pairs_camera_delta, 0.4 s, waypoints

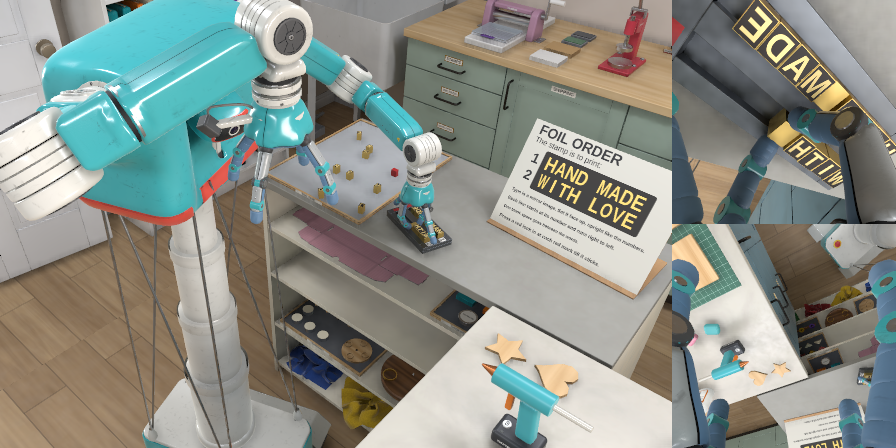R -73 -52 836, -1 79 61, 37 -56 74, 126, tips 0 -73 123, 72 0 123, 0 72 123, -72 0 123. L 198 -2 1581, -1 80 60, 90 -26 35, 15, tips 0 13 123, 89 0 114, 0 -15 123, -89 0 115. Base. Camera 990, 1 -79 -61

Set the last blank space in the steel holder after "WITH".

R: position x=+0 y=+0 z=+0 ring ring_x=+0 ring_y=+0 ring_z=+0 | L: position x=+1 y=+1 z=+0 grip=-2 thumb thumb_x=+0 thumb_y=+0 thumb_z=+1 index index_x=+1 index_y=+0 index_z=-1 middle middle_x=+0 middle_y=+1 middle_z=+0 ring ring_x=-1 ring_y=+0 ring_z=+0 | base forward=+0 left=+0 turn_left=+0.0
